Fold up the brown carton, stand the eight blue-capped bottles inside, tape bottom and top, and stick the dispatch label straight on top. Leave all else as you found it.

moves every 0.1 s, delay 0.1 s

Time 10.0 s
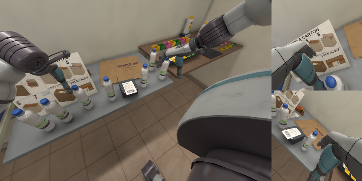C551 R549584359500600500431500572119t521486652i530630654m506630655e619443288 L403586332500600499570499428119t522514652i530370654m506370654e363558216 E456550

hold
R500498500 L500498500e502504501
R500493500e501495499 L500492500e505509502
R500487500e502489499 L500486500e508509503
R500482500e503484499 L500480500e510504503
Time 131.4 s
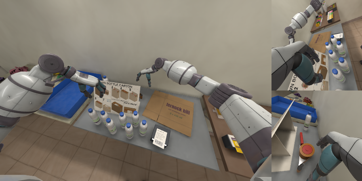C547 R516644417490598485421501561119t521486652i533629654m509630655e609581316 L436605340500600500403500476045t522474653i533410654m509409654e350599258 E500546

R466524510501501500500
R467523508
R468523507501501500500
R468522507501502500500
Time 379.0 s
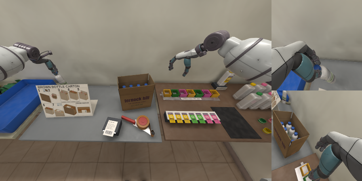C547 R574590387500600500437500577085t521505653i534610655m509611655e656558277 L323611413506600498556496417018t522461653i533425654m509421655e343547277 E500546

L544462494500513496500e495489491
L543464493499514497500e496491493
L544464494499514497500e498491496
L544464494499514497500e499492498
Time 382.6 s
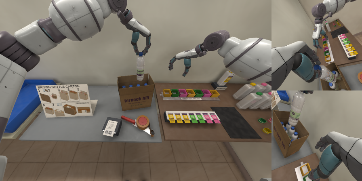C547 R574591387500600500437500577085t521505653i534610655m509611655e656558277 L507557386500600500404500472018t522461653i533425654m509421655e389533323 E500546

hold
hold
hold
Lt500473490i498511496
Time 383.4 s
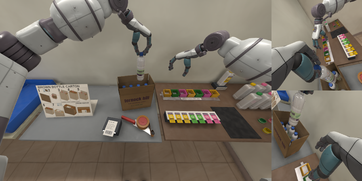C547 R574591387500600500437500577085t521505653i534610655m509611655e656558277 L507557386500600500404500472018t522461653i533425654m509421655e390533324 E500546

hold
L500503499
L500510500
L500521500
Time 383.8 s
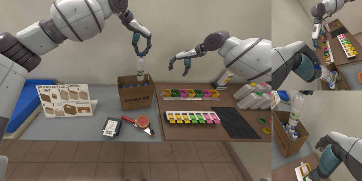C547 R574591387500600500437500577085t521505653i534610655m509611655e656558277 L507558386500600500404500472018t522461653i533425654m509421655e390533324 E500546

L500530500500499500500e495514498
L500537498e493516497
L500539496e493518496
L500540496e494520496
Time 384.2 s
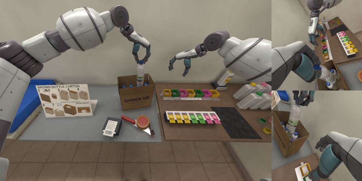C547 R574591387500600500437500577085t521505653i534610655m509611655e656558277 L507573385500600500404500471018t522461653i533425654m509421655e388539323 E500546

L500538495e495519496
L501537496e496518497
L501534497e497517497
L501532498e498516497
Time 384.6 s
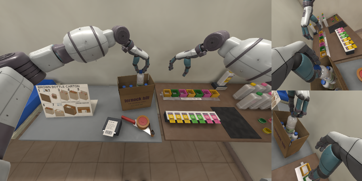C547 R574591387500600500437500577085t521505653i534610655m509611655e656558277 L508590384500600500404500471018t522461653i533425654m509421655e386548322 E500546

L500531499e498515497
L500532499t500474491m499517492e499516497
L500534499e499517497
L500537499e500517497
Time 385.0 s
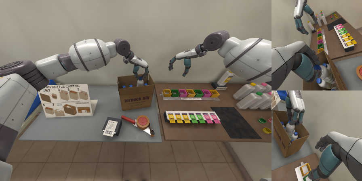C547 R574591387500600500437500577085t521505653i534610655m509611655e656558277 L508605384500600500404500471018t522461653i533425654m509421655e386555321 E500546

L500541500e500519497
L500542500e501520497
L500541500e502520496
L500536500e502518496
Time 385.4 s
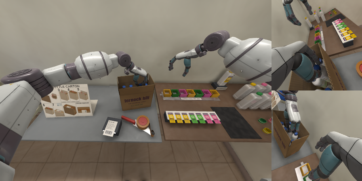C547 R574591387500600500437500577085t521505653i534610655m509611655e656558277 L508623383500600499404500471018t522462653i533425654m509421655e386563319 E500546

L501529499e502514497
L501522499e501511498
L500516500t500480493i499508497m499513494e501507498
L499509500t500493498i500503499m500505498e500503499
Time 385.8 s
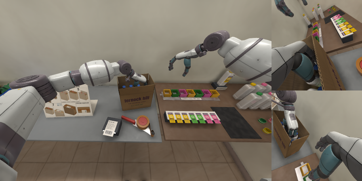C547 R574591387500600500437500577085t521505653i534610655m509611655e656558277 L508636383500600500404500471018t522462653i533425654m509421655e388570318 E500546

L500505499t500501500i500499500m500499500
L500502499
Li499499500m500499500
Lt500501500i500499500
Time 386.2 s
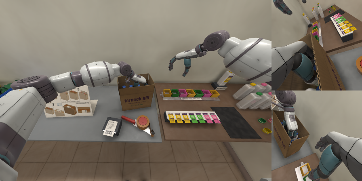C546 R574590387500600500437500577085t521505653i534610655m509611655e656558277 L508638384500600500404500471021t521464653i534424654m509420655e388571318 E500546

Lt500503500i500497500m500497500
Lt500507500i500491500m500493500
Lt500507500i500491500m500493499
Lt500504500m500497499
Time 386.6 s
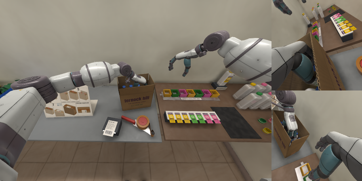C547 R574591387500600500437500577085t521505653i534610655m509611655e656558277 L508638383500600500404500471032t521469653i534418654m509415655e388572318 E500546

hold
Lm500501500
Li500499501
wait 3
L499499501
hold
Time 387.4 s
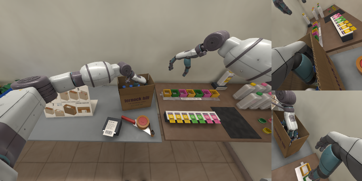C547 R574590387500600500437500577085t521505653i534610655m509611655e656558277 L508638383500600500404500471038t521471653i534413655m509414654e388572318 E500546

hold
hold
L500497500
L500493500
L500485500
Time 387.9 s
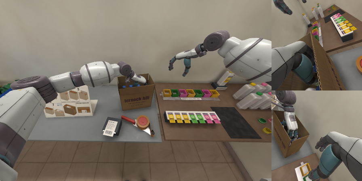C547 R574590387500600500437500577085t521505653i534610655m509611655e656558277 L508637384500600500404500471038t521471653i534413655m509414654e388571318 E500546

L500478500
L500470500
L500463500e497481503
L500456501e498477504
